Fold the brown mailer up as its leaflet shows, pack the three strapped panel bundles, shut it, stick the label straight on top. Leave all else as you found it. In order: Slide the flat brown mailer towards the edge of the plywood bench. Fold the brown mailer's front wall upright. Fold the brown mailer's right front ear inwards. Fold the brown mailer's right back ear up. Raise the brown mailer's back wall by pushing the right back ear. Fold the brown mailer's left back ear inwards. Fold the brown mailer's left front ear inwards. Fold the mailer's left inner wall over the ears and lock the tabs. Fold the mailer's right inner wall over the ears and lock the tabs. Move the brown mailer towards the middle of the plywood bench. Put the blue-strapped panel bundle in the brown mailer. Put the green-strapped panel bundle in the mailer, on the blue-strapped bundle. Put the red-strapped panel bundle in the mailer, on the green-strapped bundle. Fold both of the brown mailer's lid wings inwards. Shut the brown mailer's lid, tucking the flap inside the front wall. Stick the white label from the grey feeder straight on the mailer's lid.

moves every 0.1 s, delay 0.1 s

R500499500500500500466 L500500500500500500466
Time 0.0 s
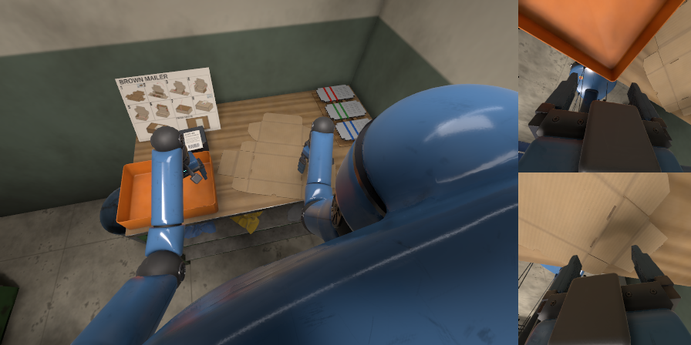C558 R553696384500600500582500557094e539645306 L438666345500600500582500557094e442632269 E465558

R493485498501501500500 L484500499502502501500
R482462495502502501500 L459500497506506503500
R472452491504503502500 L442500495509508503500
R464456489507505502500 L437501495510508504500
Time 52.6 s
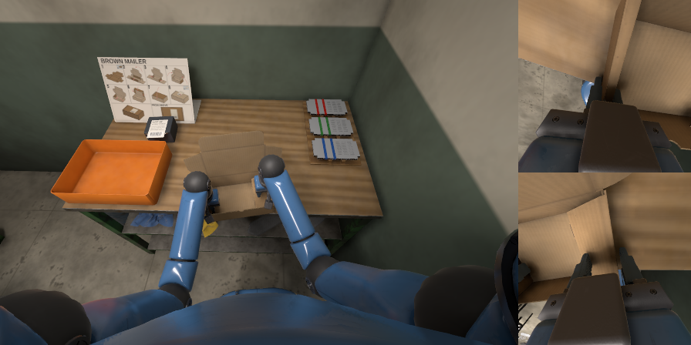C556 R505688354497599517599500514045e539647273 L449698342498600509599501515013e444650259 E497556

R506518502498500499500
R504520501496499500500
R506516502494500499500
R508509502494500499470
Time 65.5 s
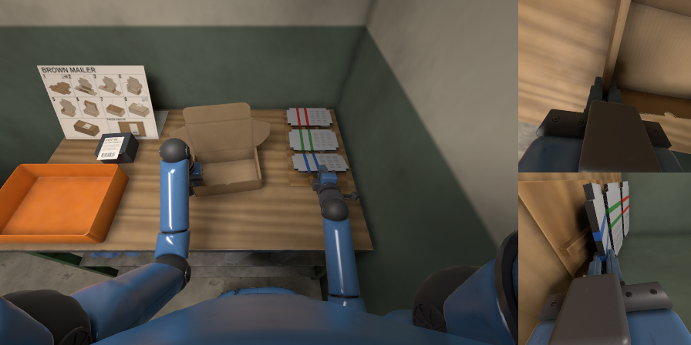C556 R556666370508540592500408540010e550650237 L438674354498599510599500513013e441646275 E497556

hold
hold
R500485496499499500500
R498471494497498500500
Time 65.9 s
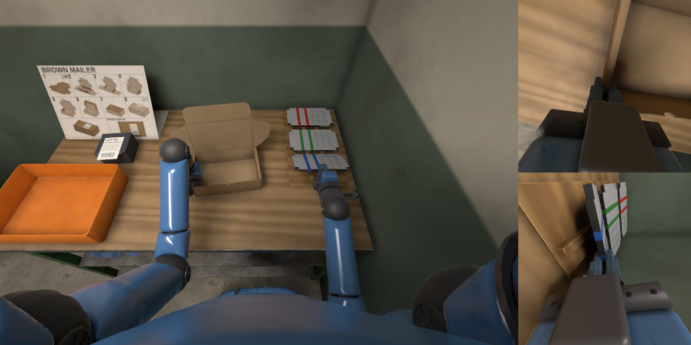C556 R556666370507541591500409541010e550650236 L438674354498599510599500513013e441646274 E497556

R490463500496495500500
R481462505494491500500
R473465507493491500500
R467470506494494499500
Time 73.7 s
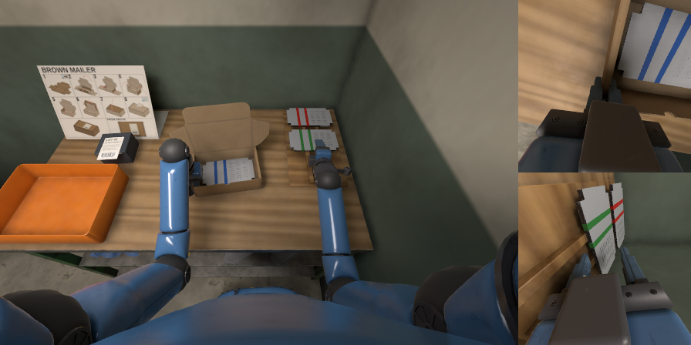C556 R556667394508541591501409541057e550650261 L438674354498599510599500513013e441646274 E497556

hold
R500505504
R500513509
R501514515
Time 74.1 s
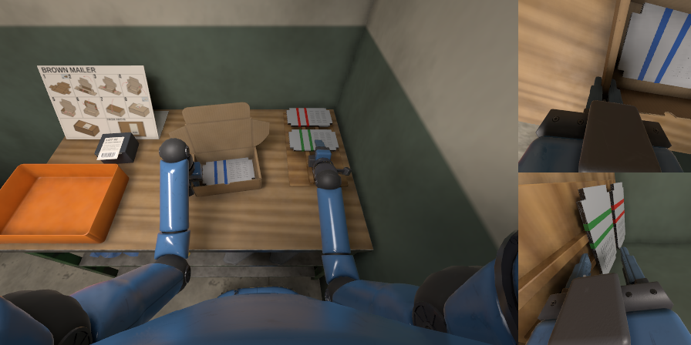C556 R556669396508541591501409541057e550650262 L438674354498599510599500513013e441646274 E497556

R501510519
R500506520
R500502521500500500460
R500496515500500500460
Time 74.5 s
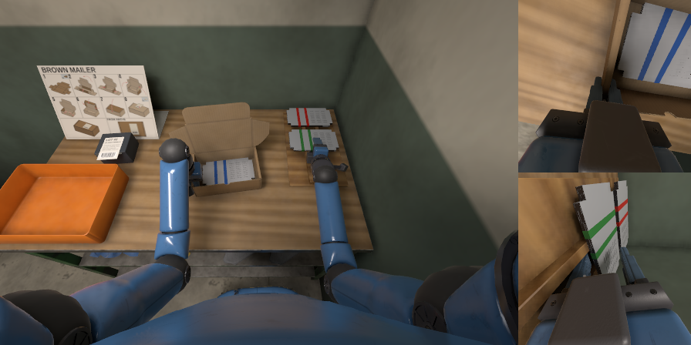C556 R556673405508540591501409541057e550648271 L438674354498599510599500513013e441646274 E497556

R500492506500500500460
R500489501
R501486500501500501460
R501488500500500501460
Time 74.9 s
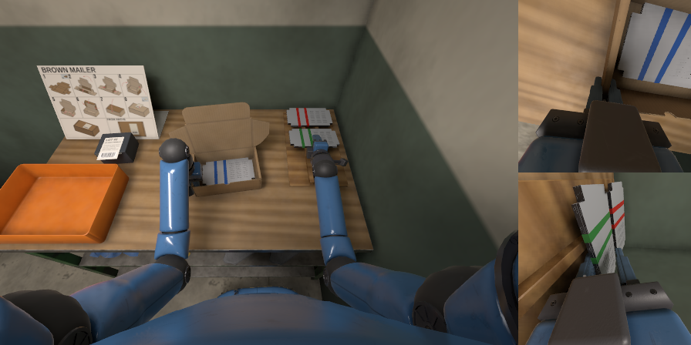C556 R557669406508540591501409540025e550648273 L438674354498599510599500513013e441646274 E497556

R501488500500500500500
R500491500
hold
hold
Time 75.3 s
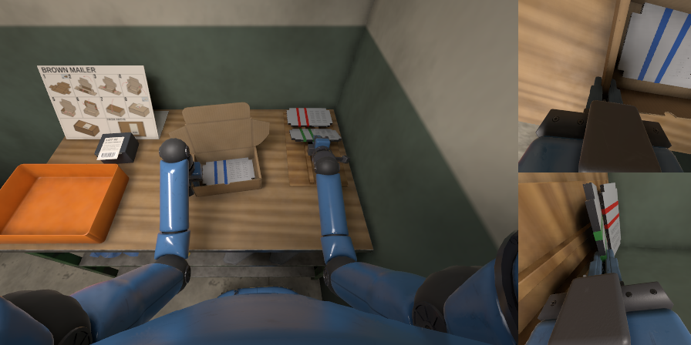C556 R557666406508540591501408540010e551648273 L438674354498599510599500513013e441646274 E497556

hold
R501485494499498500500
R503470487498496500500
R506463479497493500500
R507468471496490500500
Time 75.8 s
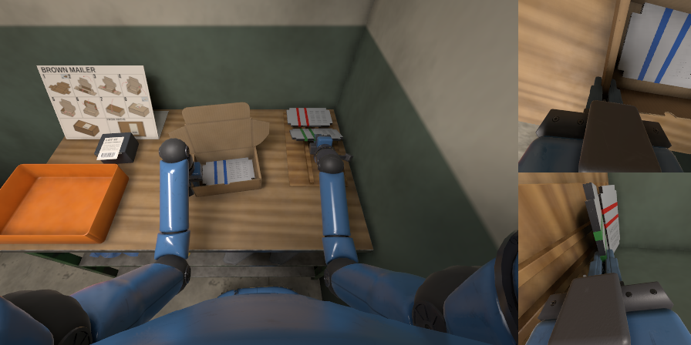C556 R557659402504544590499410544010e551648270 L438674354498599510599500513013e441646274 E497556

R501474471497492500500
R493479473497495499500
R479483472496497499500
R465484470496499499500
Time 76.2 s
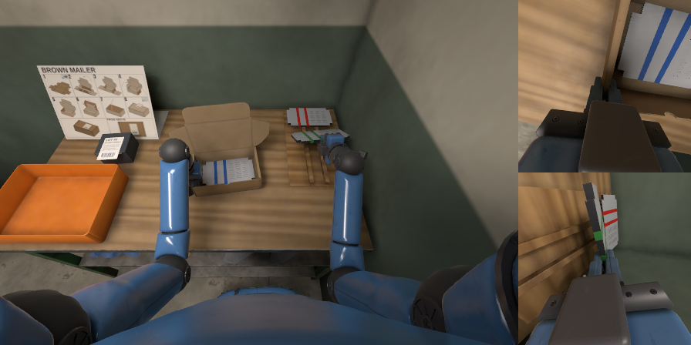C556 R556649390495552585493414551010e551650265 L438674354498599510599500513013e441646274 E497556

R454486468495500500500
R448486469494500500500
R444486473494499499500
R441486478495499499500
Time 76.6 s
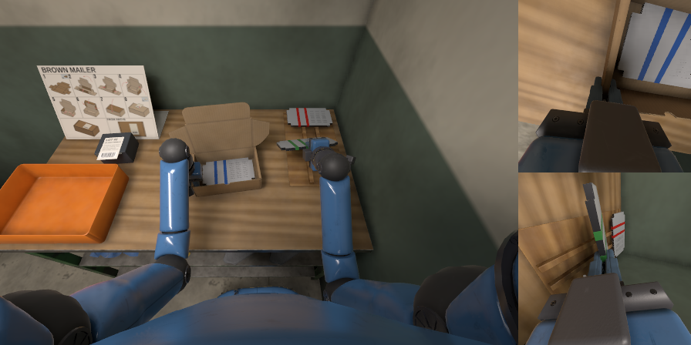C556 R536645376496561579492421560010e548650262 L438674354498599510599500513013e441646274 E497556

R439488484495499500500
R438491489495500500500
R436493495495500500500
R435494498495499500500
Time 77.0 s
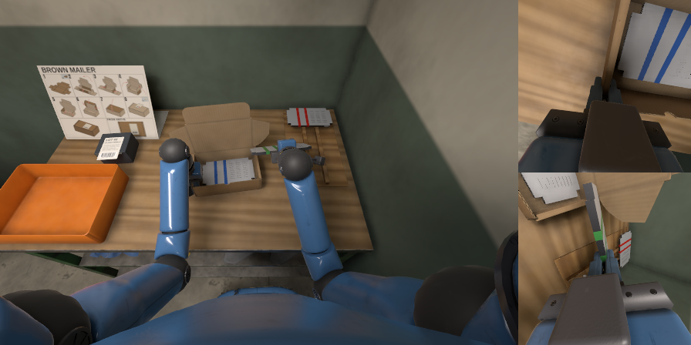C556 R510641370497568573491427568010e538648271 L438674354498599510599500513013e441646274 E497556

R437491499495499500500
R440488499495499500500
R448490500495499500500
R457497501496500500500
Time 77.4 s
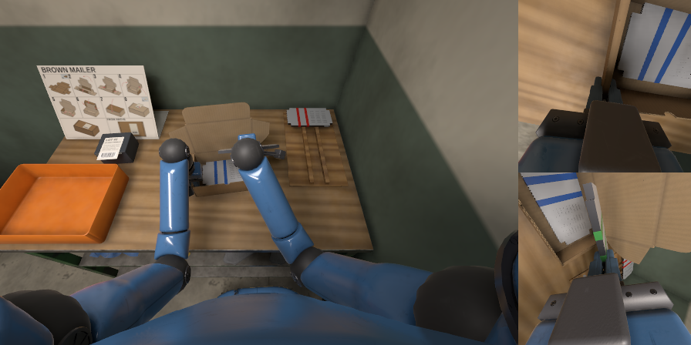C556 R483638370497575566490434574010e523640282 L438674354498599510599500513013e441646274 E497556

R464507502498500500500
R470514503
R481520503
R490524504
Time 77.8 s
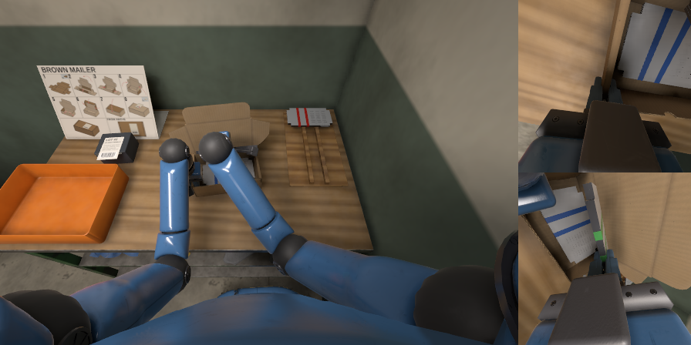C556 R468643372498578563490437577010e517637284 L438674354498599510599500513013e441646274 E497556

R497529504500500500500
R501530503
R502527502
R502521500
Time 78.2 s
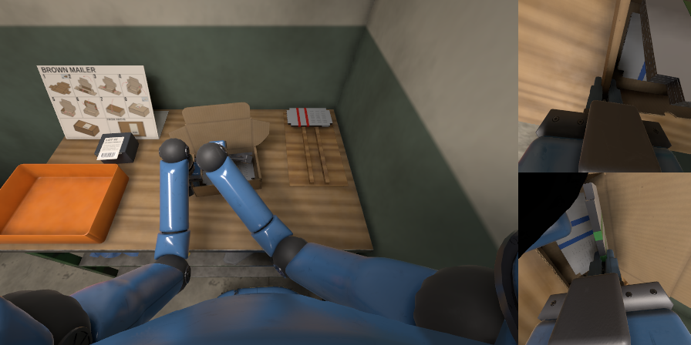C556 R466656373498578562490438578010e519639282 L438674354498599510599500513013e441646274 E497556

R501510499
hold
hold
R501501500501500501540
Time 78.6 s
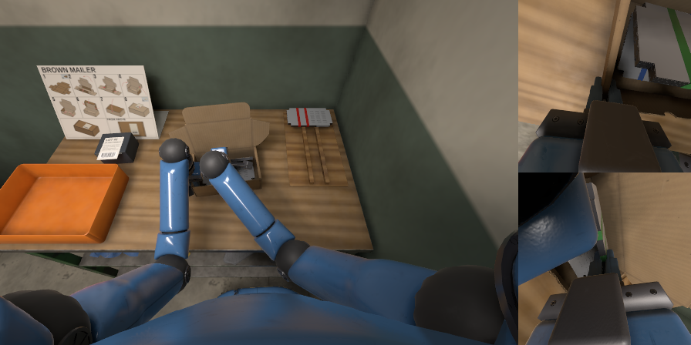C556 R466661373498578563490437577010e520639281 L438674354498599510599500513013e441646274 E497556

R501501500501500501540
R500500500500500500540
R500500500499500500540
R500500500500500501540
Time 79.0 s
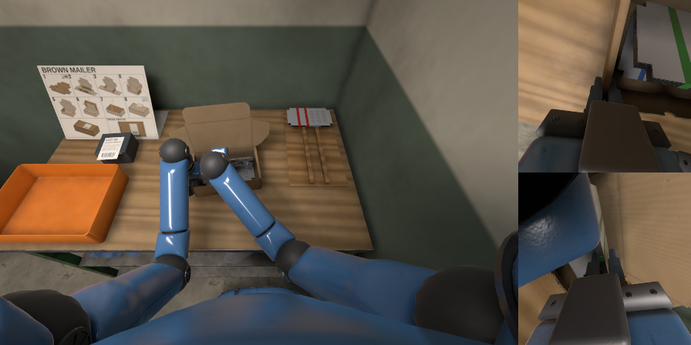C556 R466661374498577563490437577032e520639281 L438674354498599510599500513013e441646274 E497556

R501499500500500501540
R501499499500500500530
R500499500
hold
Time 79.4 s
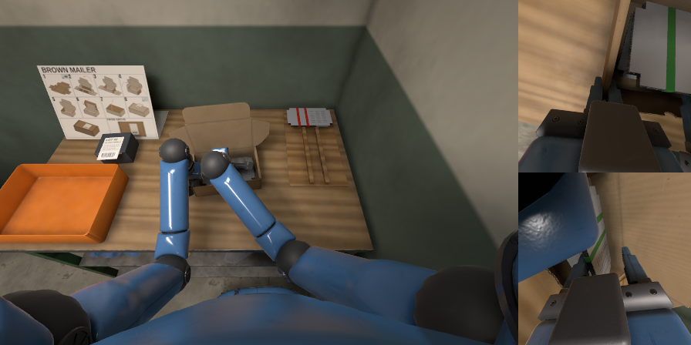C556 R466661374498577563490437577076e520640281 L438674354498599510599500513013e441646274 E497556

hold
R500501500499500501500
R500509500492498502500
R500518501484497502500
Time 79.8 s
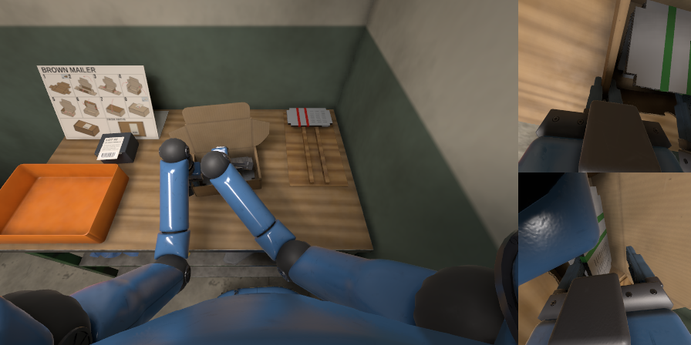C556 R466663374496580559490441580076e520639282 L438674355498599510599500513013e441646275 E497556

R499522499482498501500
R500523497483499499500
R501521496484500499500
R501519496486500499500
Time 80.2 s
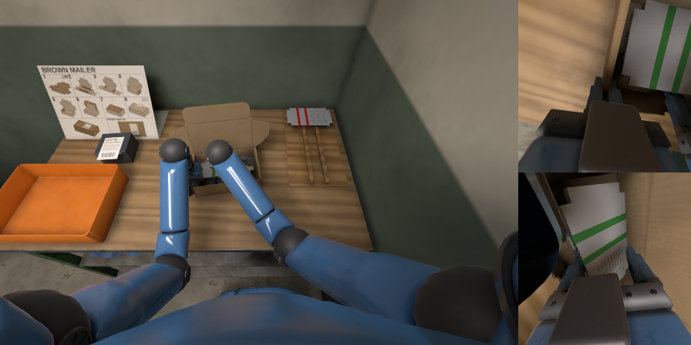C556 R466673372495593536488464592077e518635290 L438674354498599510599500513013e441646275 E497556

R501515494487500498500
R501507491488500498500
R502483491
R504459492502500500500
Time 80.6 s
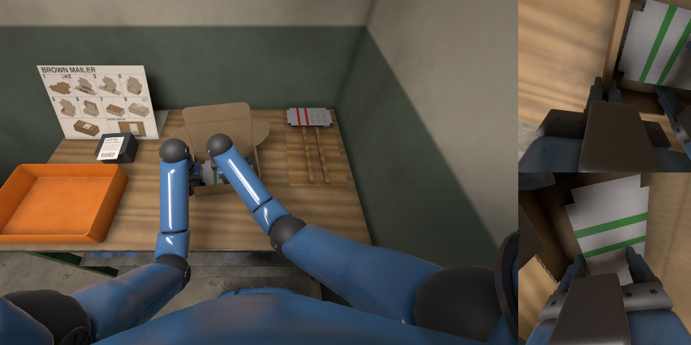C556 R467674369497598521487479597076e516631294 L438674354498599510599500513013e441646274 E497556

R510451494512500502500
R517453498519500503500
R523460501519500502500
R527469503515500502500
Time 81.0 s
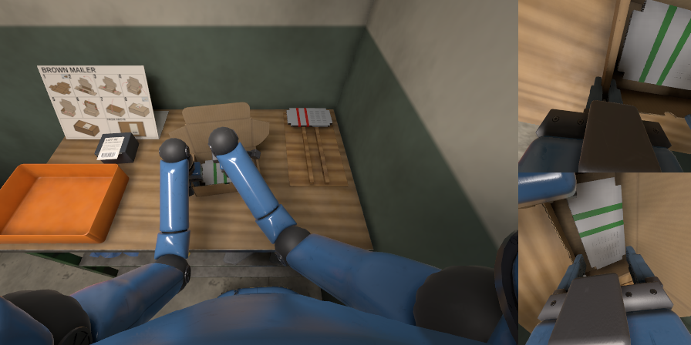C556 R474654368494590543488457589076e521637287 L438674355498599510599500513013e441646275 E497556

R533479505512500501500
R541487507509501501480
R550494510508501501500
R557499513509500501500
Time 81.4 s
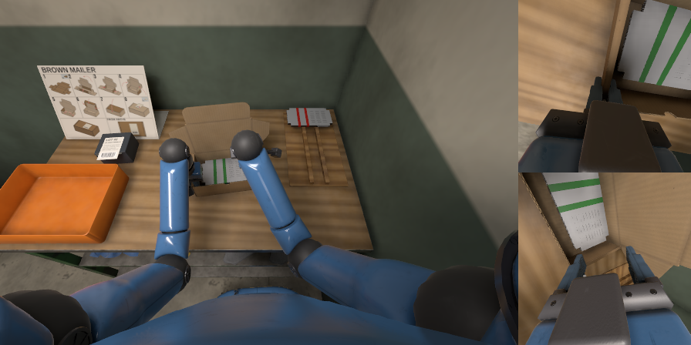C556 R491647371492582556490443582076e530643281 L438674354498599510599500513013e441646274 E497556

R559503515510500501500
R558504519510500501500
R556504524510500501500
R554503528510501501500
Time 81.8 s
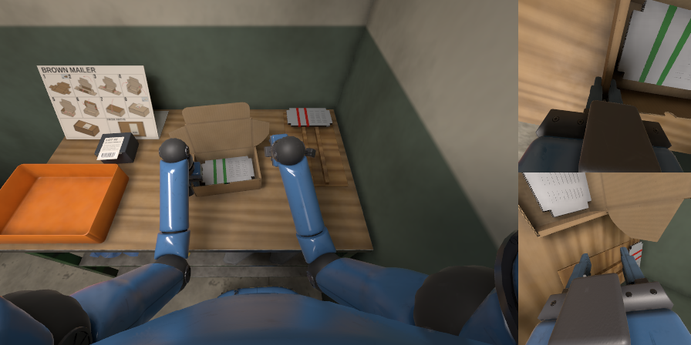C556 R517649380490573567490432573056e542647274 L438674354498599510599500513013e441646274 E497556

R552503532510501501500
R548505536510500501500
R544509540510502500500
R538512542511505500500
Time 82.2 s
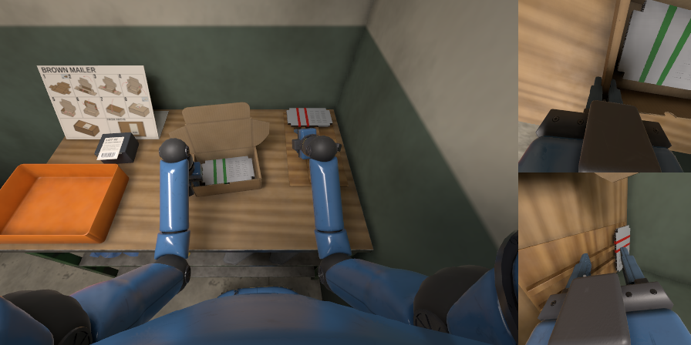C556 R538651395490562578492422562056e548647276 L438674354498599510599500513013e441646274 E497556

R531516546511507500500
R526521549511508499500
R522523551511509499500
R520524550511509499500
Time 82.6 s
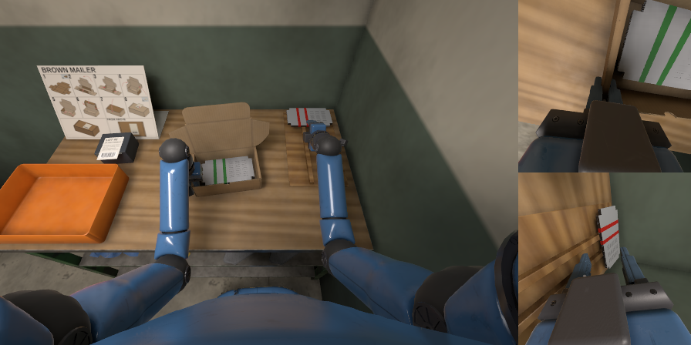C556 R551660416500549587498413549056e550643286 L438674354498599510599500513013e441646274 E497556

R515519541509507499500
R510513529506505499500
R504506515503503500500
hold
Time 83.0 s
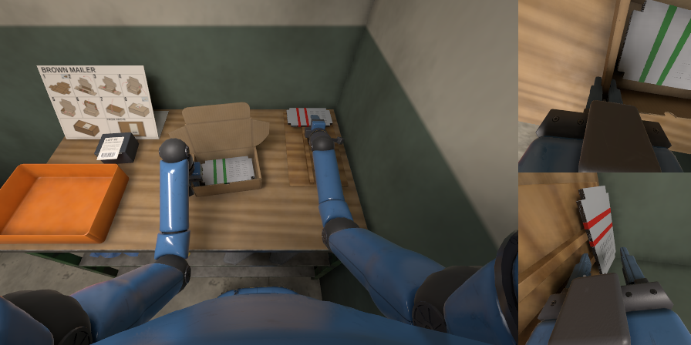C556 R557667430508540591501409540056e551637296 L438674354498599510599500513013e441646274 E497556

R498499500
hold
R499501501
R500508506
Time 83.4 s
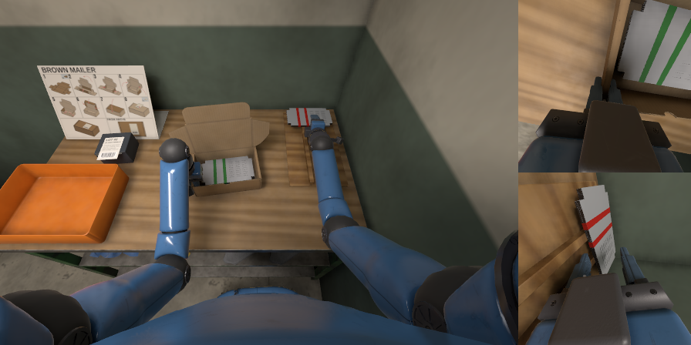C556 R557667430508540591501409540056e551637297 L438674354498599510599500513013e441646274 E497556

R500514511
R500513515
R500509519
R500505521
